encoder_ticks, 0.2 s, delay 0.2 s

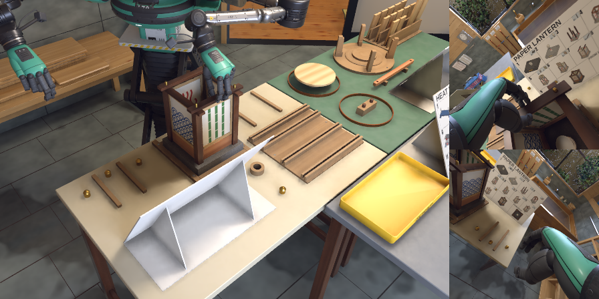R joints 83 56 -71 97 96 -66 -17, 524 -170 308, 0 0 -100, 57 82 0, 36, tips 15 21 124, 24 72 125, 6 72 125, -10 40 66, -21 39 60. L joints 72 74 -68 134 50 -106 103, 401 306 271, 1 2 -100, -63 -78 -2, 18, tips 14 -27 124, 24 -61 125, 6 -60 125, -10 -43 56, -22 -42 51. Torso joints 322. Base. Camera 1399 505 980, -73 -13 -67, -18 98 1
2989,2684,1244,3151,3140,1300,1854,36,15,21,124,24,72,125,6,72,125,-10,40,66,-21,39,60,2866,2893,1274,3577,2613,837,3216,18,14,-27,124,24,-61,125,6,-60,125,-10,-43,56,-22,-42,51,322,0,0,2048

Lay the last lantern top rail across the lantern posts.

2897,2623,1183,3172,2971,1432,1996,36,15,21,125,24,72,125,6,73,125,-10,40,66,-21,40,59,2890,2895,1302,3580,2647,813,3194,25,14,-24,124,24,-65,125,6,-64,126,-11,-42,56,-22,-42,51,322,0,0,2048
